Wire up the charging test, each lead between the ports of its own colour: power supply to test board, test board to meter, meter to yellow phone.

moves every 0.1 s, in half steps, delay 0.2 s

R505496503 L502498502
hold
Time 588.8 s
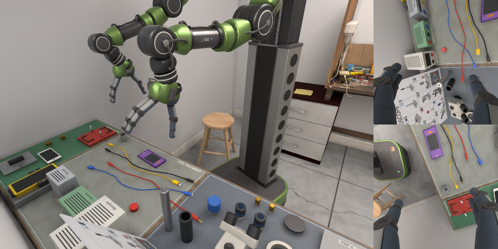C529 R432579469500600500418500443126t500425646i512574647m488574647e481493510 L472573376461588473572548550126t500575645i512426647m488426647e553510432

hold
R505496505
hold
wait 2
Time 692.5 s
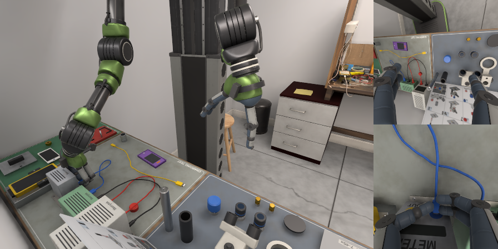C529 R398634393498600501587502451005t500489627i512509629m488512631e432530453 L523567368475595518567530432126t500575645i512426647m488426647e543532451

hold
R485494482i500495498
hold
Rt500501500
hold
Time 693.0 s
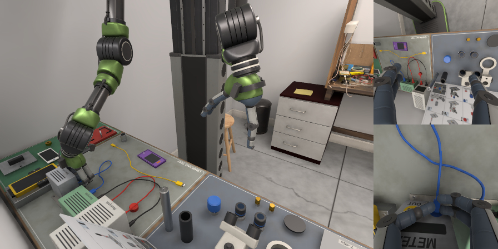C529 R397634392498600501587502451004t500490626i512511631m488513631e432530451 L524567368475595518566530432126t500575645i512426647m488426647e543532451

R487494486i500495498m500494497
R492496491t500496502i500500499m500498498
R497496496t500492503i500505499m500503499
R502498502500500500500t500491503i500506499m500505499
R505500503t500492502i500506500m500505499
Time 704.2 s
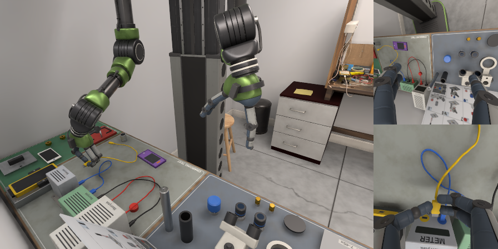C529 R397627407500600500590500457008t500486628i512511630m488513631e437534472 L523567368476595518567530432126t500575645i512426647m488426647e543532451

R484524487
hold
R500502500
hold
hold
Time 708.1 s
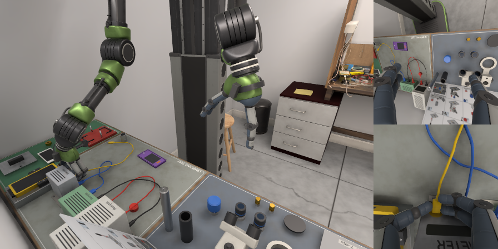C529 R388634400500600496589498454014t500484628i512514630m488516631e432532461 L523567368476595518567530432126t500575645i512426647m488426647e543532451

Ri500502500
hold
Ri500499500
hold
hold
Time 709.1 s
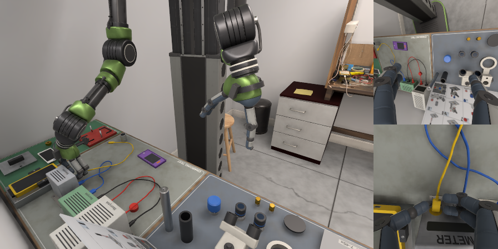C529 R389631401500600496588498453023t500479630i512520631m488520630e433533464 L523567368476595518567530432126t500575645i512426647m488426647e543532451

R518454596502544500500
R517470603502546500500
R517482605502548500500
R517492605502548500500
R518496607502548500500
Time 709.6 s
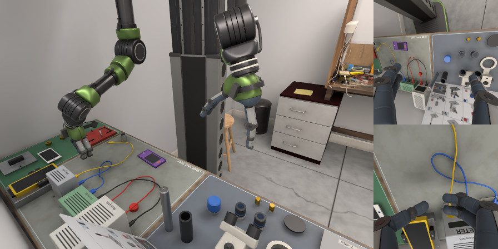C529 R391621419499600497572498431023t500479630i512520631m488520630e439535480 L523567368476595518567530432126t500575645i512426647m488426647e543532451

R518498607502548500500
R519498604502548500500
R519502604502548500500
R519506604504548497500
R517514605504548497500
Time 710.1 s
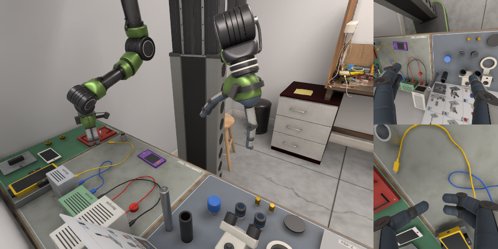C529 R395620441499600498544499410023t500479630i512520631m488520630e447534492 L523567368476595518567530432126t500575645i512426647m488426647e543532451

R517522603502546498500
R516538599502544500500
R515552591502540500500
R512554571502532500500
R510548549502522500500
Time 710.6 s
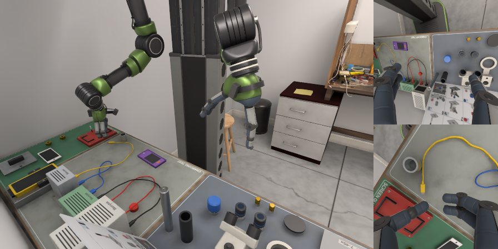C529 R398626464500600499509499400023t500479630i512520631m488520630e459531496 L523567368476595518567530432126t500575645i512426647m488426647e543532451

R505530528
R502514512
R501504504500502500500
hold
hold
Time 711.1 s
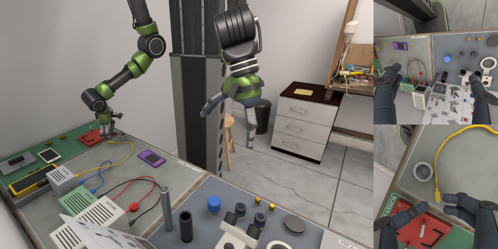C529 R399632470500600500499500400023t500479630i512520631m488520630e460531494 L523567368476595518567530432126t500575645i512426647m488426647e543532451

hold
R504514497t500502499i500499499m500499500
R505532495500498500500t500504498i500497499m500498499
R507548495t500501500i500499500m500499500
R506554497500498500500t500503499i500497499m500498499
R504546499500498502500t500500501i500499500m500500501
R502534500t500503499i500498499m500498499
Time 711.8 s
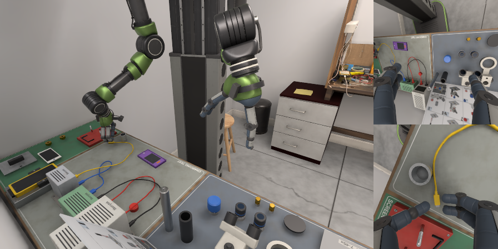C529 R400638470500600500499500400020t500482629i512518630m488519630e457532493 L523567368476595518567530432126t500575645i512426647m488426647e543532451

Rt500499501i500500501m500499501
R500510500t500503502i500497501m500496501
Ri500496501m500496501
Rt500503502i500496501m500495501
Rt500503501i500495500m500495500
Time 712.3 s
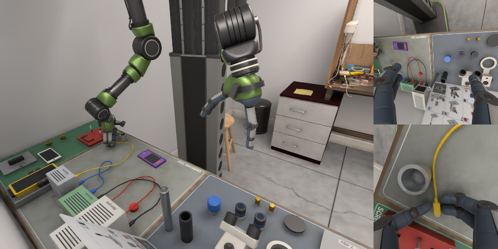C529 R400642470499600501500501400016t500484628i512516630m488517630e455533492 L523567368475595518567530432126t500575645i512426647m488426647e543532451

Rt500503501m500496500
Rt500499501i500501500m500499500
Rt500502500i500498499m500497499
Rt500504498i500497498m500496498
hold
Rt500504499i500497499
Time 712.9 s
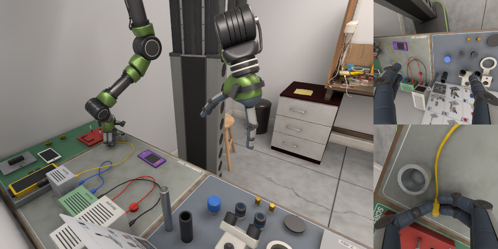C529 R400642470499600500500500400007t500487627i512511630m488512630e455533492 L523567368475595518567530432126t500575645i512426647m488426647e543532451

Rm500496499
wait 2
R500504500
R500502500
R500500500
R500496500
R500492500
R502486502
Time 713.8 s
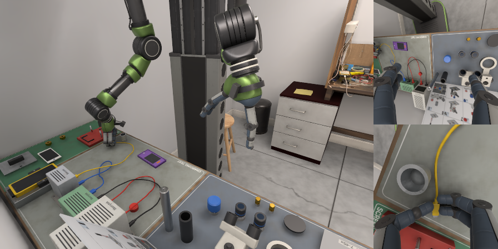C529 R400642469499600500500500400006t500488627i512511629m488512630e455533492 L523567368476595518567530432126t500575645i512426647m488426647e543532451

R506472501
R510456500500498500500
R509434490500492500500
R500420476500482500500i500497498
R485426460500470498500
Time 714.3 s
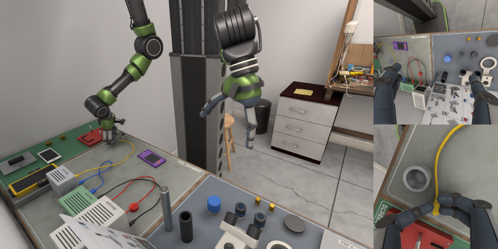C529 R401638469499600500500500400006t500488628i512511630m488512630e457532494 L523567368476595518567530432126t500575645i512426647m488426647e543532451

R469444446500462498500
R457466438500456498500
R453480435500454500500
R450490433500452500500
R453494435500452500500
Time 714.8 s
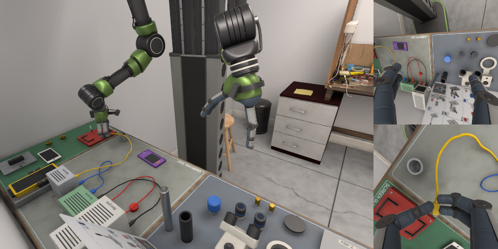C529 R398625461500600500521500402006t500488628i512511630m488512630e457531497 L523567368476595518567530432126t500575645i512426647m488426647e543532451

R452496433500452500500
R453498435500452500500i500497499
R453500435500452500500
R453502435500452500500
R453502435498452500500t500504498m500495498
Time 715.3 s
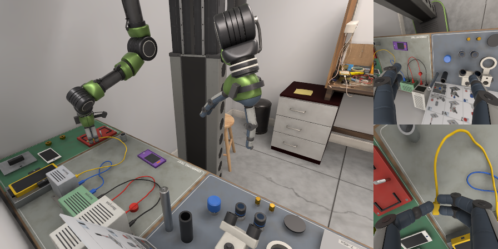C529 R387624447500600501553500415006t500488628i512511630m488512630e449534491 L523567368476595518567530432126t500575645i512426647m488426647e543532451

R453504435498452500500
R455508437498452500500
R455514437500454500500
R458528442500466500500i500496498
R461540450500478500500
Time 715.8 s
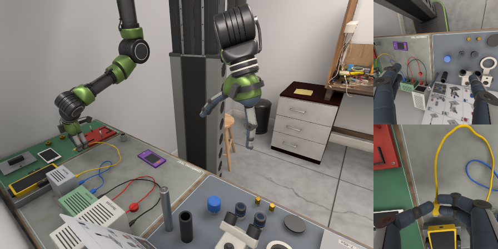C529 R378625433501600501579500439006t500488628i512511630m488512630e442535483 L523567368476595518567530432126t500575645i512426647m488426647e543532451

R469544463
R477538471
R487524484
hold
hold
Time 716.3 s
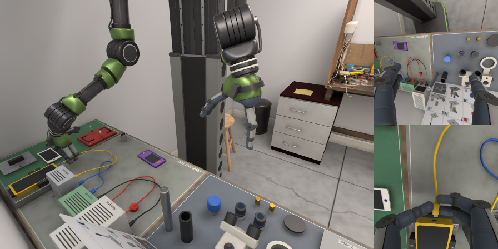C529 R370633422501600501588500452006t500488628i512510630m488512630e432534471 L523567368476595518567530432126t500575645i512426647m488426647e543532451

R500500502
hold
hold
R498498498496502501500
R495498497494504501500
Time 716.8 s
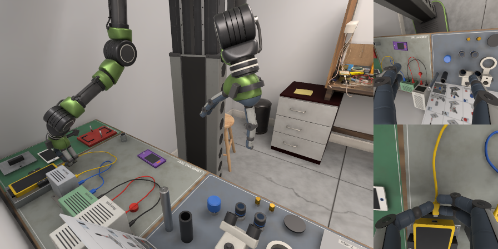C529 R369634422501600501588500452006t500488628i512510630m488512630e431534470 L523567368476595518567530432126t500575645i512426647m488426647e543532451

R493498495
R493500493496502501500
R492498489
R492498489
R492498491
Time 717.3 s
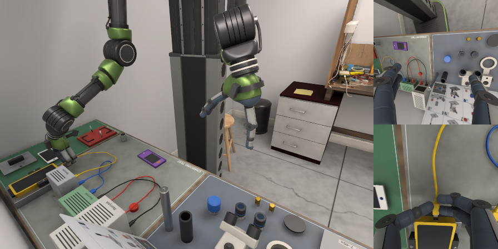C529 R368634420500600498587499451006t500488628i512510630m488512630e431533469 L523567368476595518567530432126t500575645i512426647m488426647e543532451

R493498493
hold
R495498495
hold
hold
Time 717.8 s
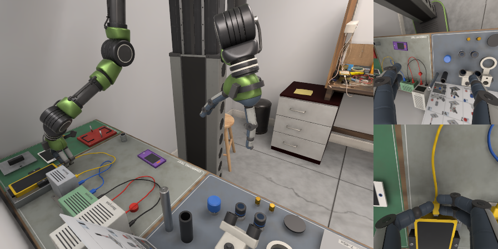C529 R367634419500600498587499451005t500488628i512510630m488512630e429533468 L523567368476595518567530432126t500575645i512426647m488426647e543532451

R492496491
R488496488
R485494484
R483494485t500503499m500495498
R481492481
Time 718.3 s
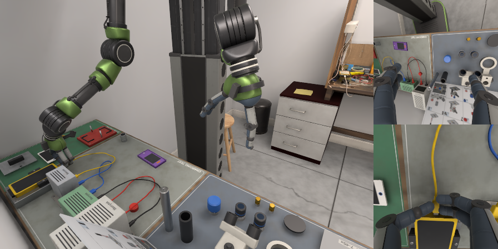C529 R366634419500600498587499451003t500490627i512509629m488511630e429533468 L523567368476595518567530432126t500575645i512426647m488426647e543532451

R478492477
hold
Ri500496498
hold
hold
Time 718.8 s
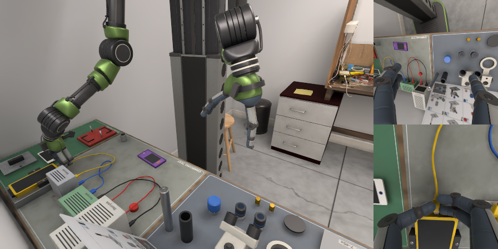C529 R366634418501600499587499451003t500491626i512511631m488512631e428533466 L524567368475595518566530431126t500575645i512426647m488426647e543532451

Rt500502500m500493497
hold
R485492484t500501500i500497499m500496499
R490494489t500500499i500500499m500499500
R495498497498500500500t500498500i500501500m500501500
R500500502500500500500t500496500i500503499m500503499
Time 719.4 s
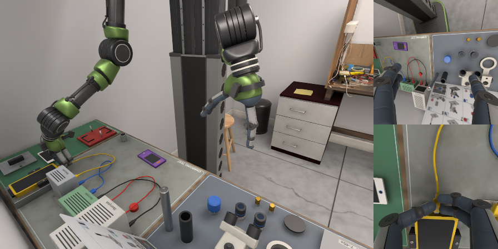C529 R366634418501600499587499451003t500492627i512511632m488513632e428533466 L523567368475595518566530431126t500575645i512426647m488426647e543532451

R503502506t500495500i500504499m500504499
Rt500494501i500506499m500505499
R505500505t500494502
Rt500495502m500501499
Ri500501500
